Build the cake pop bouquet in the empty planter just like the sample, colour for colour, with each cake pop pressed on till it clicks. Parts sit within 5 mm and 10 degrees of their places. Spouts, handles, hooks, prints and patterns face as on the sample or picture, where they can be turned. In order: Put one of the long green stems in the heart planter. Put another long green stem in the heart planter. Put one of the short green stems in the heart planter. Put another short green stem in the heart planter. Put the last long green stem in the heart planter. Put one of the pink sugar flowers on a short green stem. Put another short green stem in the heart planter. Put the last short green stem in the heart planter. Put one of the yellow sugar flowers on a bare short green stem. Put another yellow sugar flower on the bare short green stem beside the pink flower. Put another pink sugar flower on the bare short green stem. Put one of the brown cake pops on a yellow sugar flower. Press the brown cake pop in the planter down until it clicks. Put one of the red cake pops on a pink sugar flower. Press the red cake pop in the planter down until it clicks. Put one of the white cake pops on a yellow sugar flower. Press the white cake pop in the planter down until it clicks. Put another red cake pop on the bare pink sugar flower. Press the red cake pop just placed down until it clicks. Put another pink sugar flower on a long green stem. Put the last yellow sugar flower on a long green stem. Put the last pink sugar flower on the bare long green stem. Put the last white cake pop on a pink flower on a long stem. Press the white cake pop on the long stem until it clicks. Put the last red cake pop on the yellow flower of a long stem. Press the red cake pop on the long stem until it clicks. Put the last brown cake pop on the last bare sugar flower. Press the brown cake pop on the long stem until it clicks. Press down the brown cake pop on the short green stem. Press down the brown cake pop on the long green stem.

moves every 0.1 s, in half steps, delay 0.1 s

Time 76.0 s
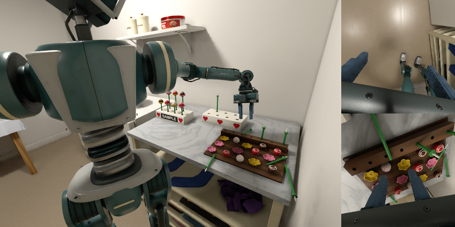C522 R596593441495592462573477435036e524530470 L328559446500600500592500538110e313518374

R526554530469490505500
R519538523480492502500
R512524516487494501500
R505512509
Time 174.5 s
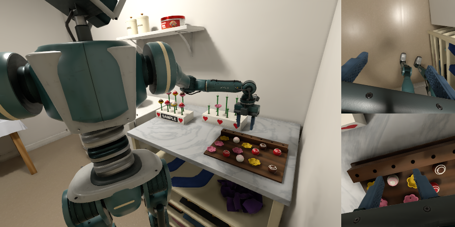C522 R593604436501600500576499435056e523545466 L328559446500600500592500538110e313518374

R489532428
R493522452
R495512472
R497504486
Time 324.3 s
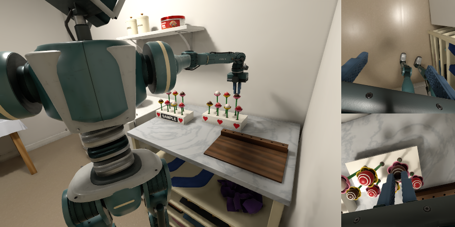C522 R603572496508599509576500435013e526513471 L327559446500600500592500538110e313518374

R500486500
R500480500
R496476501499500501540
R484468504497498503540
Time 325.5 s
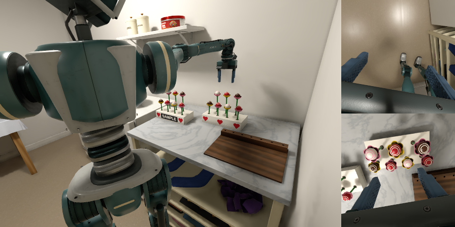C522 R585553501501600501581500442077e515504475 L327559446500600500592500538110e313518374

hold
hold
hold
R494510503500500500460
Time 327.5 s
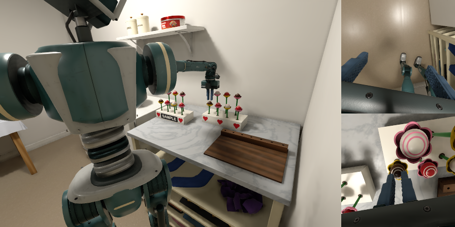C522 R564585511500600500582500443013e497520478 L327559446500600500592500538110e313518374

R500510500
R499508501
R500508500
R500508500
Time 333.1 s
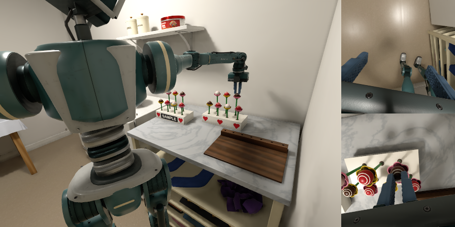C522 R604572497507599510582500443013e528513470 L327559446500600500592500538110e313518374

R499498501
R499492501
R500486500
R500480500
R497476500500500500540
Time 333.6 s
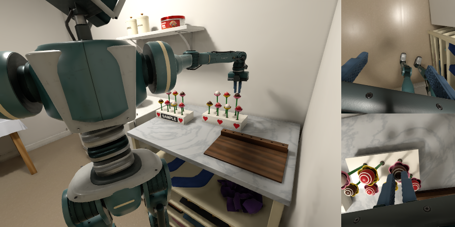C522 R604570497507599510582500443013e528513470 L328559446500600500592500538110e313518374

R484466504499500501540
R469456508496500504540
R450454512491500505540
R437458513490500507540
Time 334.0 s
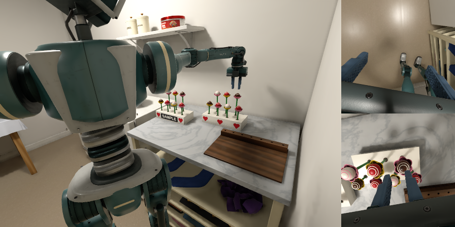C522 R600563498505600508582500443031e525509471 L328559446500600500592500538110e313518374

R436462514491500505540
R445466511491500505540
R459476509494500506540
R477486505497500503540
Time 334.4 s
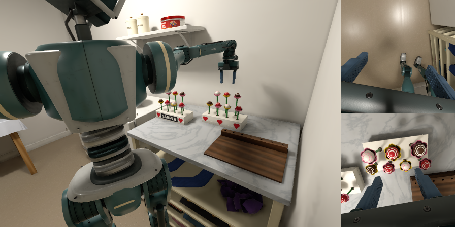C522 R587554501501600502582500443067e516506475 L327559446500600500592500538110e313518374

R489496503499500501534
hold
hold
hold
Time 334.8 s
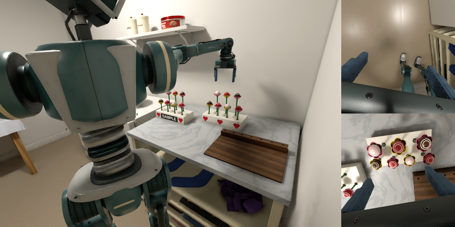C522 R584552501500600500582500443103e514505475 L328559446500600500592500538110e313518374

hold
hold
hold
hold
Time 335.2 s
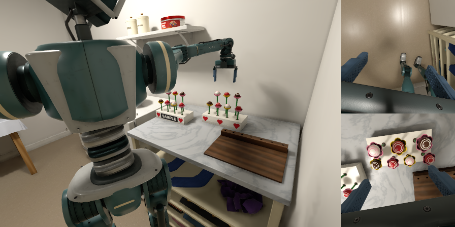C522 R584552501500600500582500443110e514505475 L328559446500600500592500538110e313518374

hold
hold
hold
hold
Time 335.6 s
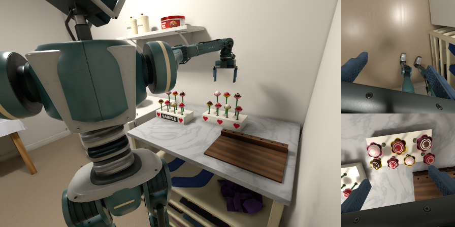C522 R584552501500600500582500443110e514505475 L327559446500600500592500538110e313518374

done
